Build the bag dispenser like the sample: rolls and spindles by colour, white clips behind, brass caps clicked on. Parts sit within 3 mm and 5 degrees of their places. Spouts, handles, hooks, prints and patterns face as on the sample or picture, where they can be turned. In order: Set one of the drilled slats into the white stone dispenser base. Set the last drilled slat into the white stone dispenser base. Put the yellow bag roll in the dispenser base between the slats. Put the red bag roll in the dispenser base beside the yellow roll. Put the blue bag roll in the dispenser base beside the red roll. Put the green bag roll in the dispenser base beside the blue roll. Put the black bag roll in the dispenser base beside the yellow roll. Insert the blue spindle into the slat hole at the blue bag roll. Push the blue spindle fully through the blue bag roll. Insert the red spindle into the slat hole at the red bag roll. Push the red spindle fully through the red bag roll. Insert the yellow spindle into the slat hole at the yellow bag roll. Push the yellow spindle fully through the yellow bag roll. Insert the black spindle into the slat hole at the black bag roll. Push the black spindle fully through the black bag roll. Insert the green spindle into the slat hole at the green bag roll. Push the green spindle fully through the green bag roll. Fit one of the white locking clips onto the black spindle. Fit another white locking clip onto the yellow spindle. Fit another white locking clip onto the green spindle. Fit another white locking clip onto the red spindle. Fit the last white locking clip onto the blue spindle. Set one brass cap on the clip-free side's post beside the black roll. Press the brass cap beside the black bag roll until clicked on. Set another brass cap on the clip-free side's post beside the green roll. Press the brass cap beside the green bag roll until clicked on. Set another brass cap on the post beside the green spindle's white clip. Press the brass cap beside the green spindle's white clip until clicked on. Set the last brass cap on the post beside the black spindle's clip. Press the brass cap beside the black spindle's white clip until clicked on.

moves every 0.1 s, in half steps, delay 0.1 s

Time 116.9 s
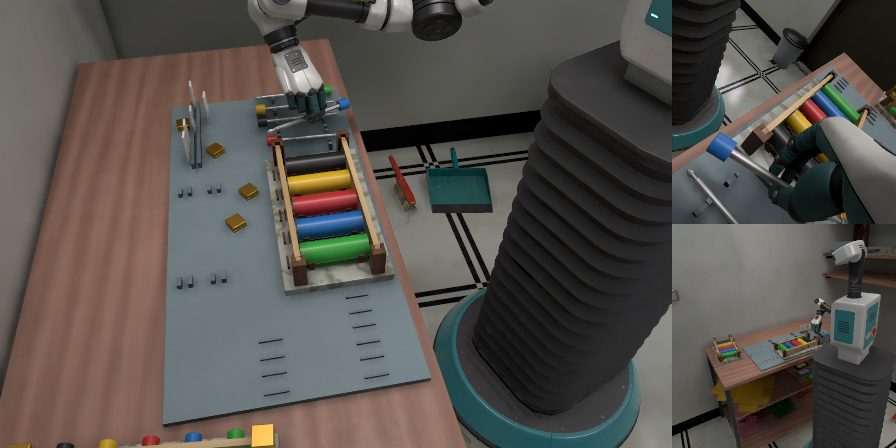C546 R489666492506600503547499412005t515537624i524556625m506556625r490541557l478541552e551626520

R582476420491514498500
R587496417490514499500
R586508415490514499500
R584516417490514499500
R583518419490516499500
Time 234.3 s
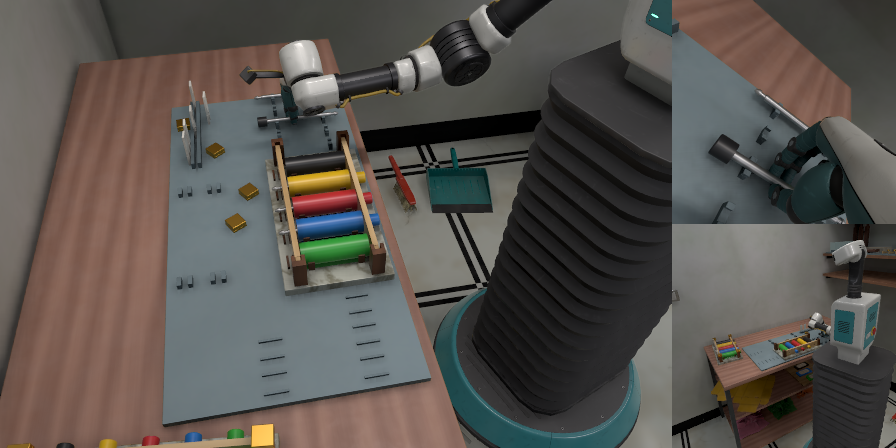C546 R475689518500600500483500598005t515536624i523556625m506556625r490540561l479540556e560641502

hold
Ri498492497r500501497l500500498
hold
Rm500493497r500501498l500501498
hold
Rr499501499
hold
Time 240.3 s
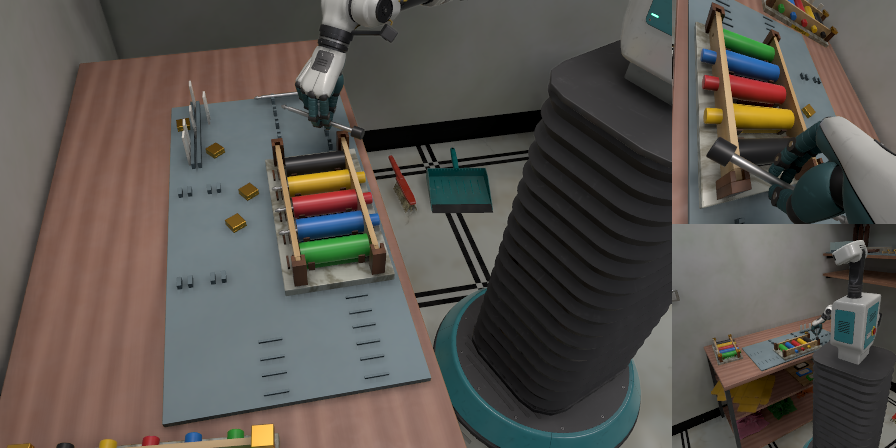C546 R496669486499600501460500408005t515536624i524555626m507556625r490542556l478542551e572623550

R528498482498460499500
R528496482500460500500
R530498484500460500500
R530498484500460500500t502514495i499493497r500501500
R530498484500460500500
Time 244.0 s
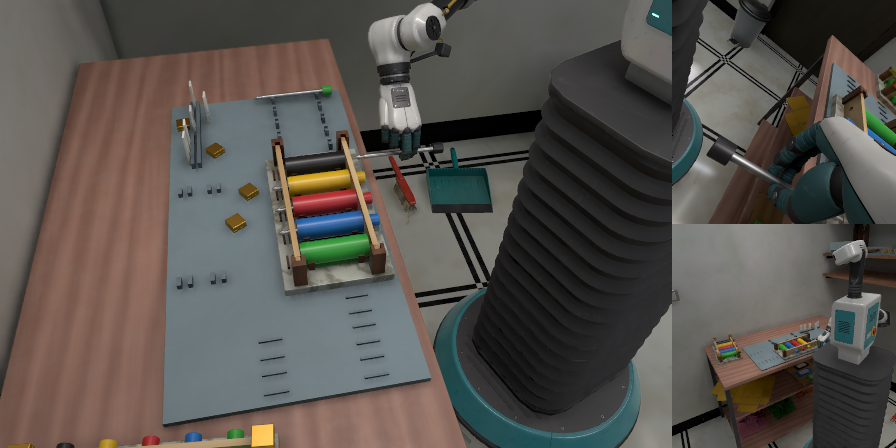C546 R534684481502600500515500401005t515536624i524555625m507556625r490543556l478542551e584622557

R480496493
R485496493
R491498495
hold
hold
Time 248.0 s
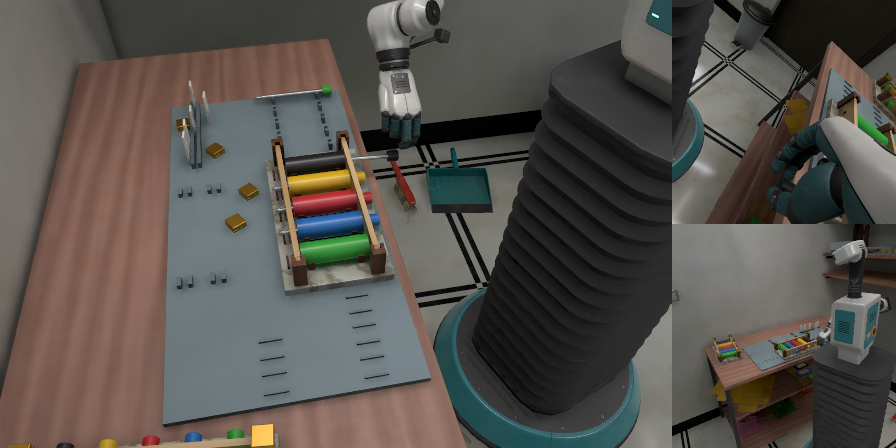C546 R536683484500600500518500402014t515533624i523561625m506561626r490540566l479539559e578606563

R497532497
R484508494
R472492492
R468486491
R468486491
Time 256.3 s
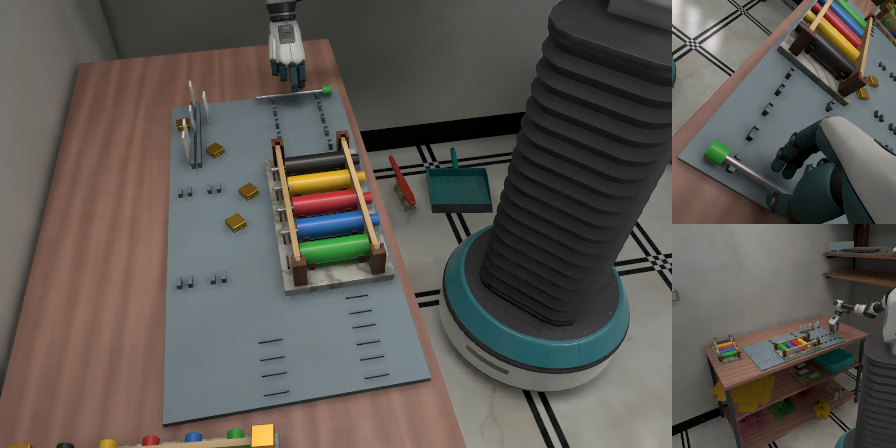C546 R476681542498599517517517403017t515531624i523562625m507563625r490540566l479539559e548618569

hold
hold
R506494500
hold
hold
hold
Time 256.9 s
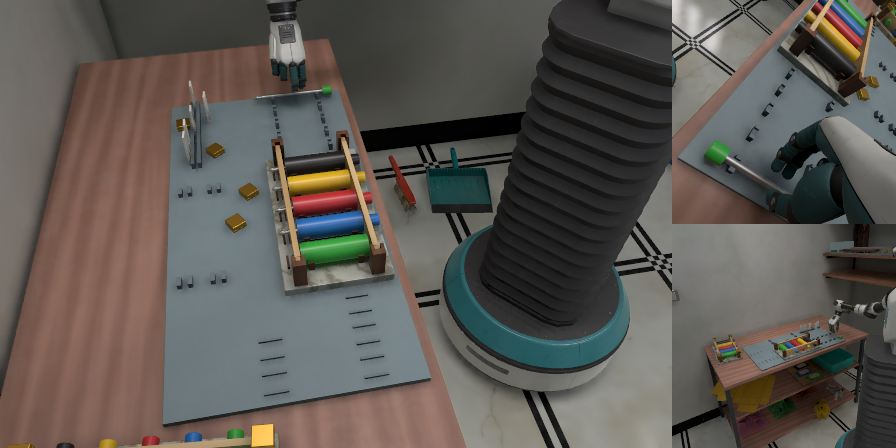C546 R476681542497598517517517403017t515531624i523562625m507563625r490540566l479539559e548618569

R506506500
R506518500
R507530498
R504532498
R504526498
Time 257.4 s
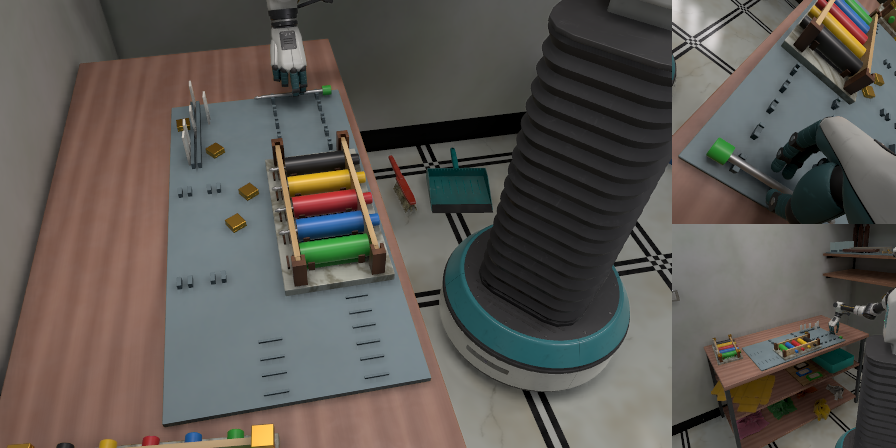C546 R477687542498599517517517403017t515531624i523562625m507563625r490540566l479539559e548620566

R504514498
R506504500
hold
hold
Rt500505500i500495500m500495500
hold
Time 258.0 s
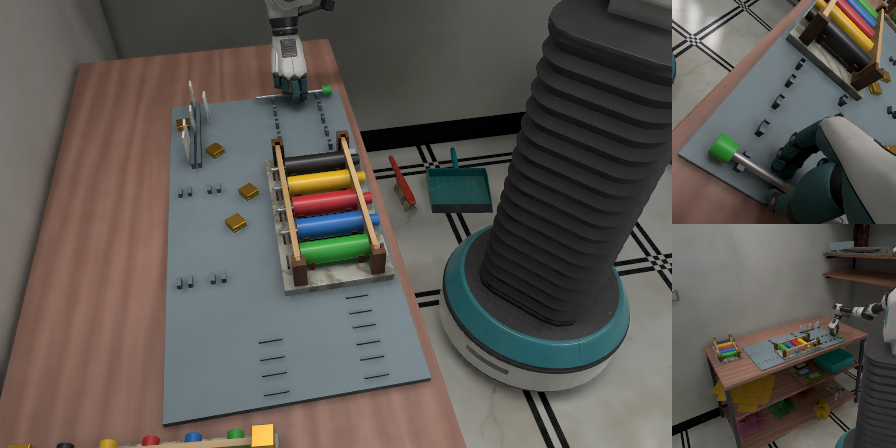C546 R477689542497598517517517403015t515532624i523561626m507562625r490540566l479539559e548621564

Rt500505500i500495500m500495500
Rt500504500i500494500m500495500
Rt500499500i500494500m500495500
Rt500503499i500498499m500498499
R504496501t501510497i499497498m499497498r500500498l500500499
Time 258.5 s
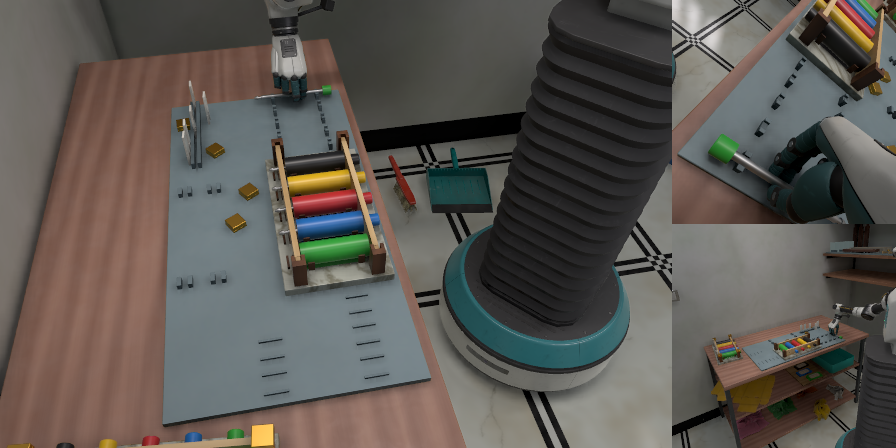C546 R477689542497598517517517403007t515534625i524555626m507556626r490540566l479539559e548621564

Rt501517495i498495497m499495497r500500497l500500497
Rt501517494i498493497m499494496
Ri498491497m500492496r500500497l501500497
Rr500500497
Rl501501498
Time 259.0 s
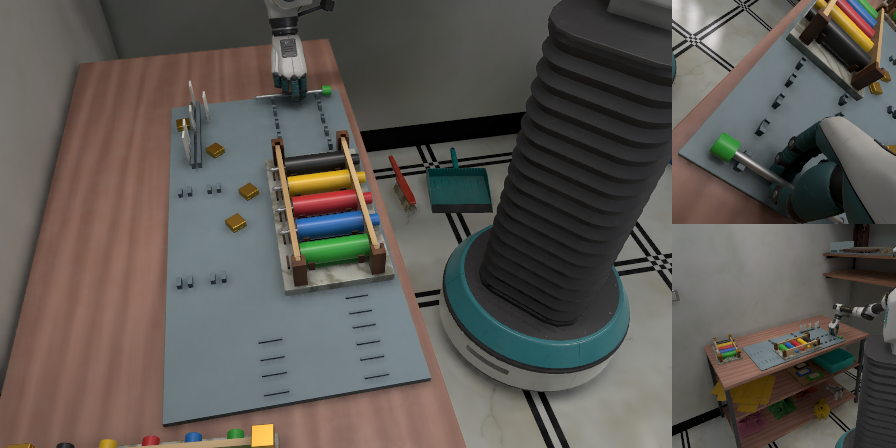C546 R477689542497598517517517403004t515537624i523556626m507556625r490540562l479540555e548621564

Rr500500497l500500498
hold
Rr500501497l500500498
hold
hold
R506490500r500501499l500501499
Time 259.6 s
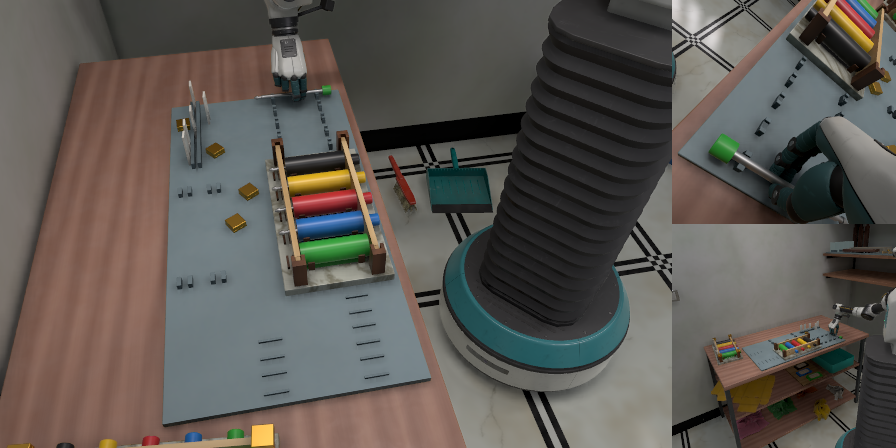C546 R477689542497598517517517403004t515537624i523556626m507556625r490541558l479540552e548621564

R504486498
R504480501
R504476501t502515495r499501499l500501499
R504470501
R504472501
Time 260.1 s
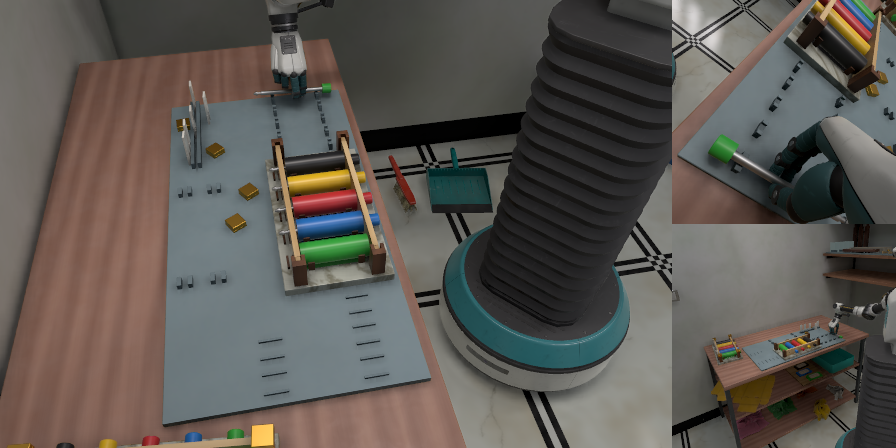C546 R477686542497598517517517403004t515537624i523556626m507556625r490542556l478542551e548620567

hold
R506492500
hold
hold
R504470498
R505446491
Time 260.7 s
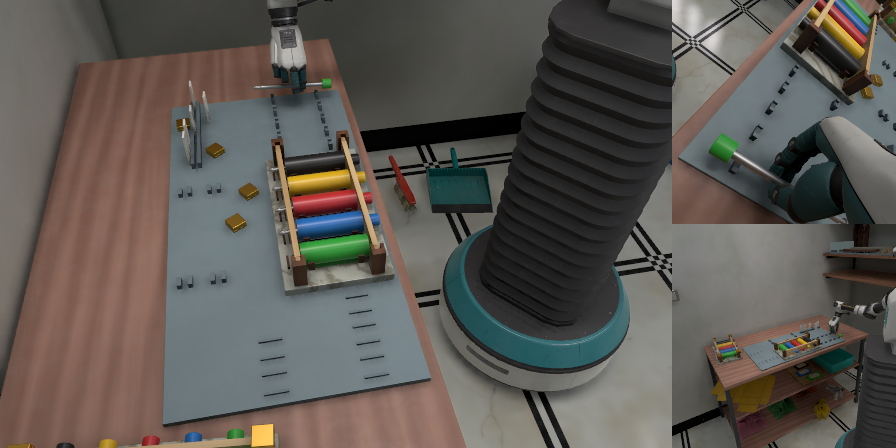C546 R477684542498598517517517403004t516537624i523556626m507556625r489542556l478542551e548619569

R505430470
R509432444
R508446423497502500500
R509466410496502499500
R510484403496500499500
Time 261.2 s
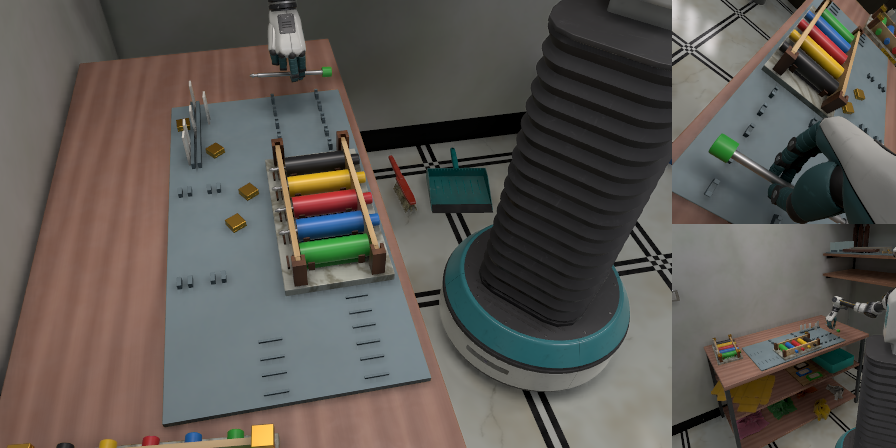C546 R477670530497599516517516403004t516537624i523556626m507556625r489542556l478542551e547619566

R510492403496500499500
R512496403
R514496404497500500500
R515496402496500502500
R518496405494500500500
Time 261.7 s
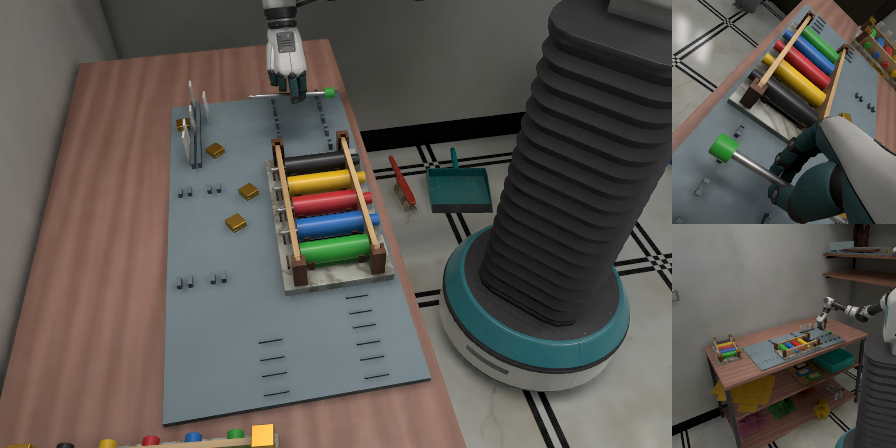C546 R479669505498599513517513402004t516537624i523556626m507556625r489542556l478542551e548623547

R520496406
R520496406497500500500
R524496405497500500500
R528496406496500499500
R531496408496500499500
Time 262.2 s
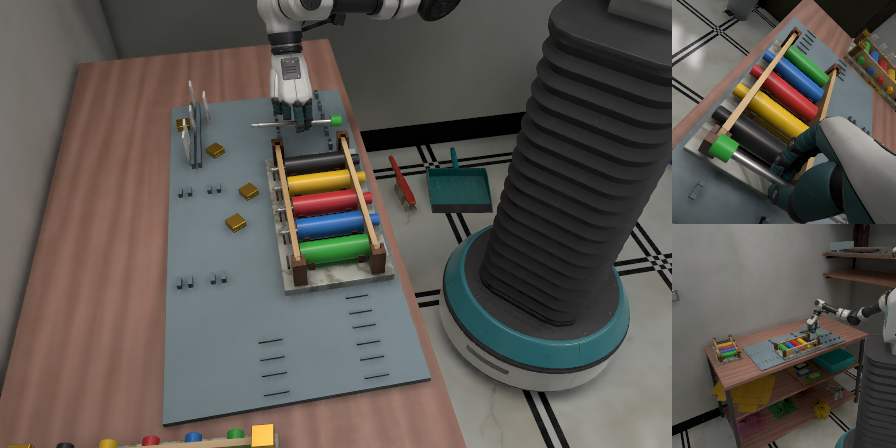C546 R484669481499599510517510402004t516537624i523556626m507556625r489542556l478542551e550624529

R533496410496500502500
R537496411496500502500
R543496413496500499500
R545494414496500499500
R549496415496500499500
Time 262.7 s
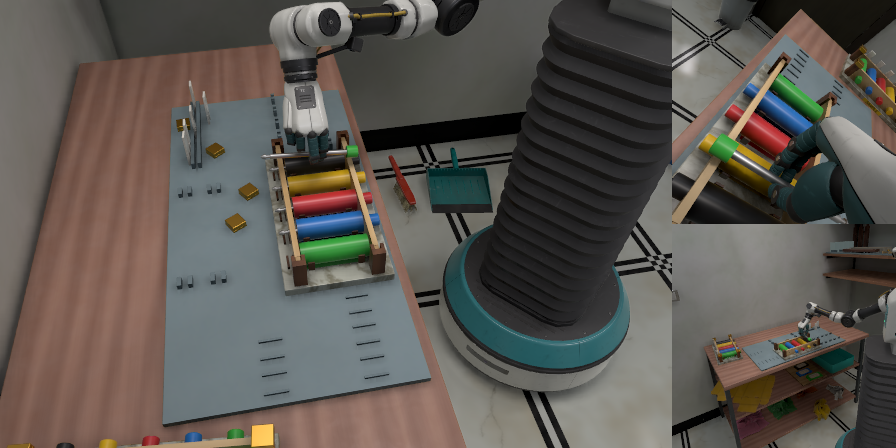C546 R492669458499600507517507402004t516537624i523556626m507556625r489542556l478542551e555623514

R553496417494500500500
R556496419
R560496425496500502500
R562496424494500500500
R564498428494498498500
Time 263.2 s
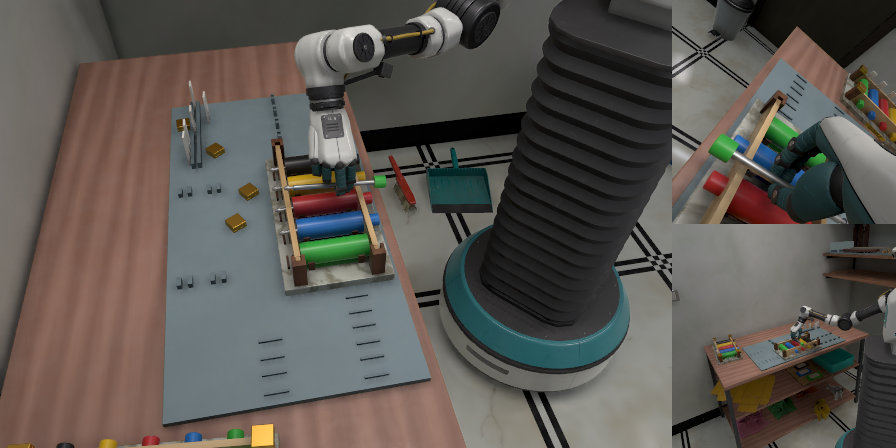C546 R507669435499600502517503401004t516537624i523556626m507556625r489542556l478542551e564625503

R562496434494498498500
R551496446
R540496463
R523496480
hold
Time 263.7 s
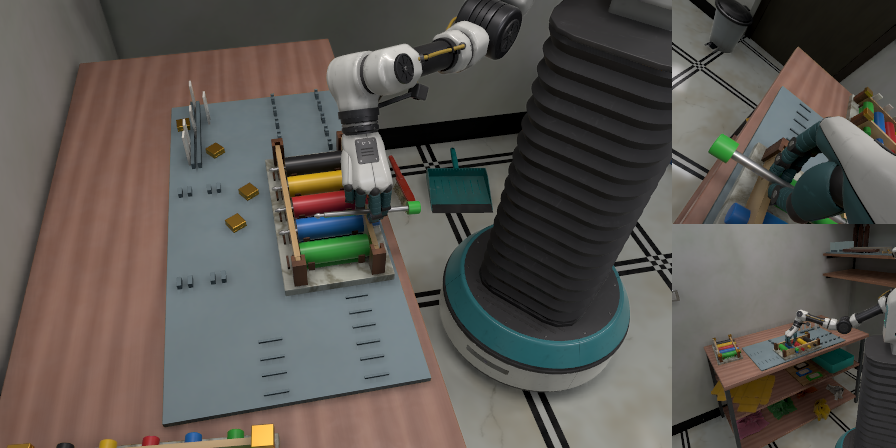C546 R517669423500600500518500402004t516537624i523556626m507556625r489542556l478542551e571625497

hold
hold
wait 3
R503498503
hold
Rt501515495m499493498r500501500
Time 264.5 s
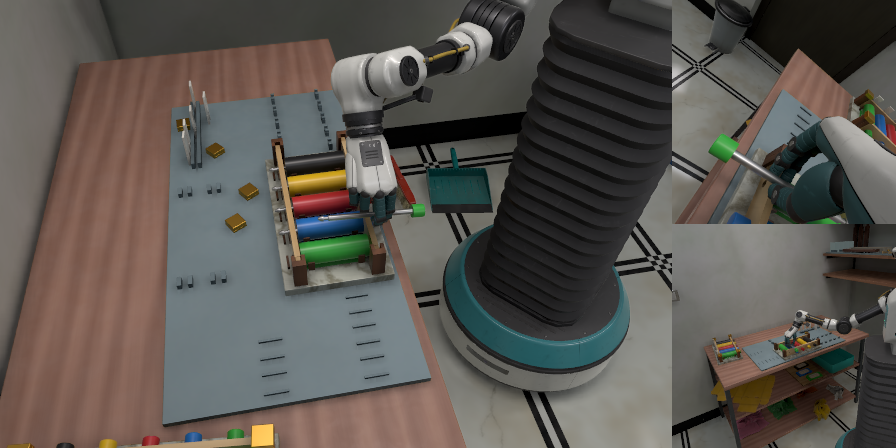C546 R517670423500600500518500402004t516537624i523556626m507556625r489542556l478542551e571625497

R503494500
hold
R513496500
R534500503
R561504502
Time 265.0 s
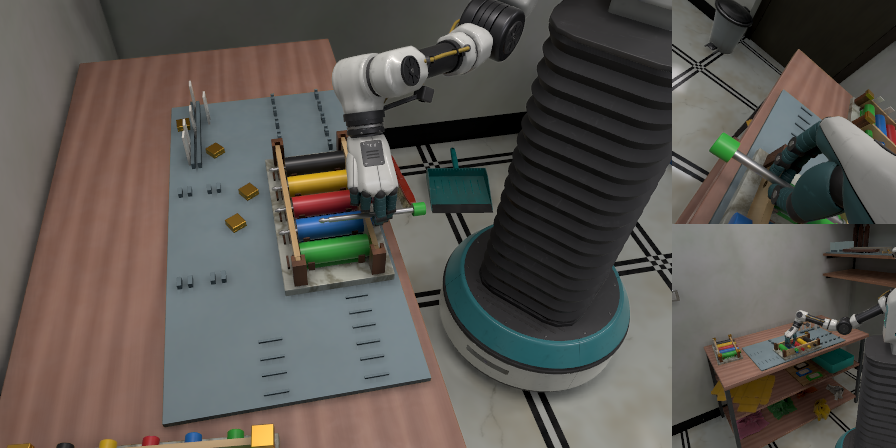C546 R521670423500600500518500402005t515537624i523556626m507556626r490543556l478542551e573627498

R587506503501500498500
R600510504501500496500
R600516504501500496500
R582530502501500496500
R554546502
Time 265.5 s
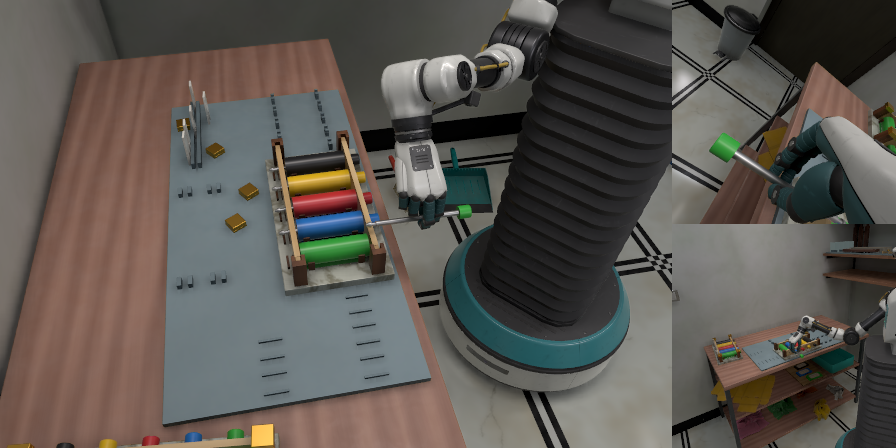C546 R543675424503600500518500402005t515537624i523556626m507556626r490543556l478542551e590640500

R526554501
R510548501
R503530500
R502512501
hold
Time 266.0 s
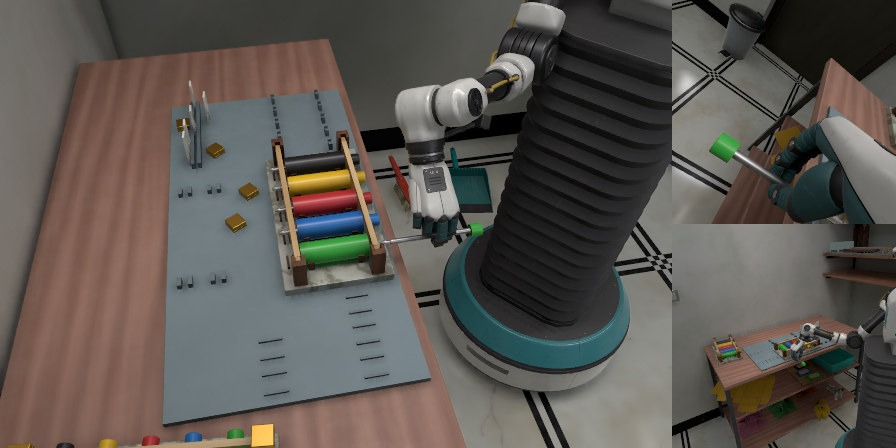C546 R545685424503600501518500402005t515537624i523556626m507556626r490543556l478542551e593642501

hold
hold
R496494499500500503500
R489492498499498504500
R484492497
R486494498i499492497m499493496
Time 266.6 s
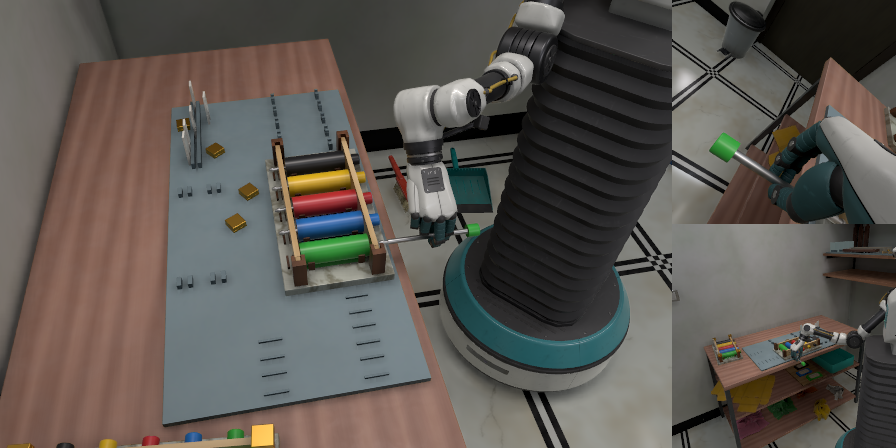C546 R542684423501600500519500402005t515537624i523556626m507556626r490543556l478542551e591642501

hold
hold
hold
R502498501
hold
R499498502
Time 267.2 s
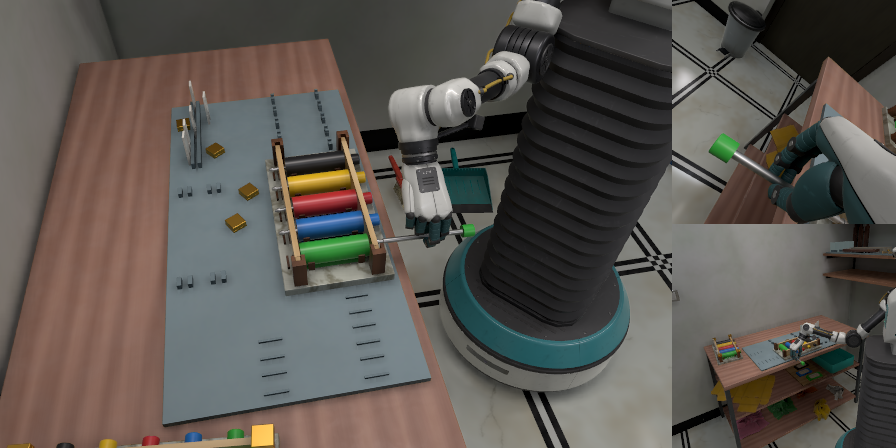C546 R541684423501600500519500402004t515537624i524556626m506556625r490543556l478542551e590641501

hold
R500496500
hold
hold
hold
R496496499
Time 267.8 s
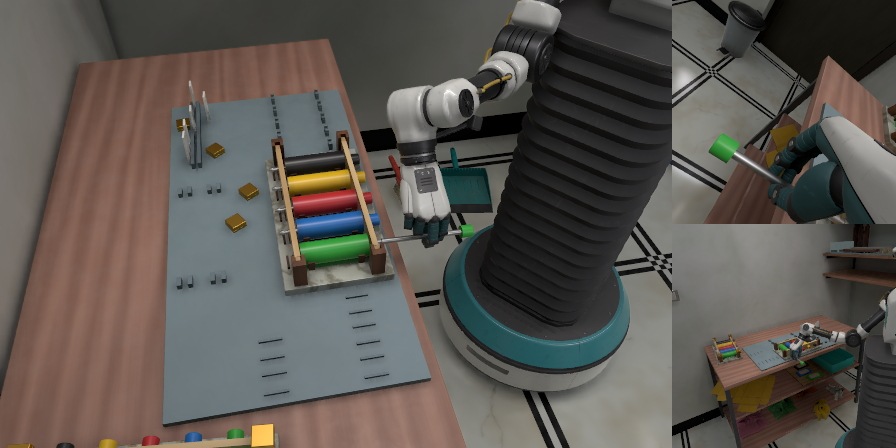C546 R541684423501600500519500402004t515537624i524556626m506556625r490543556l478542551e590641501

R490496499
R486496498
R483496496
R475494495
R464494493
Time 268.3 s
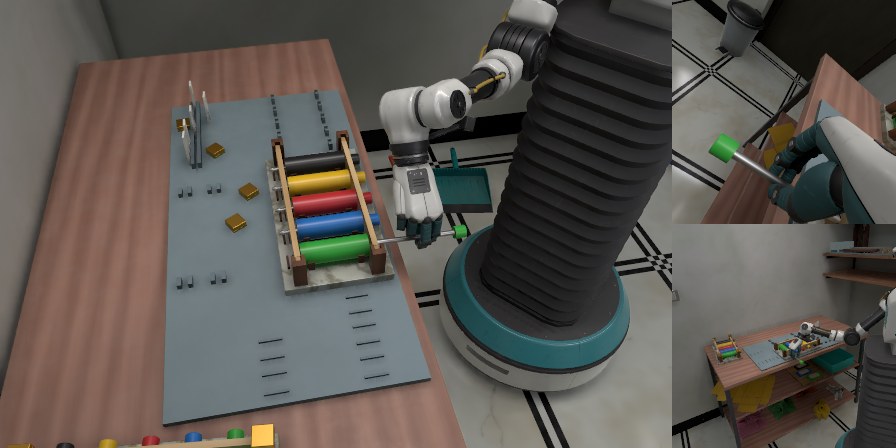C546 R536684423501600500519500402004t515537624i524556626m506556625r490543556l478542551e585638500

R448494490
R438494486
R443494490
R461494493
R481494497
